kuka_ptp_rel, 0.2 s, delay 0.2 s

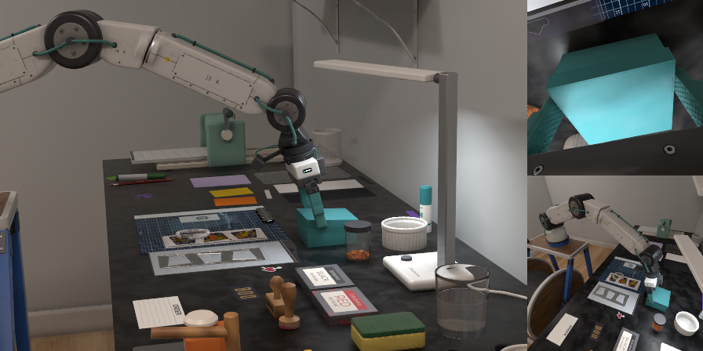R joints 104 64 52 3 51 -14, 34 -866 54, -2 -22 -97, 100 -3 -1, 105. Camera -1642 -454 519, 96 -18 -22, -19 -98 -3

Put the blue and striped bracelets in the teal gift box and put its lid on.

PTP_REL {A1 0.03, A2 0.56, A3 -0.49, A4 0.09, A5 0.25, A6 -0.04}
GRIP(109.5)
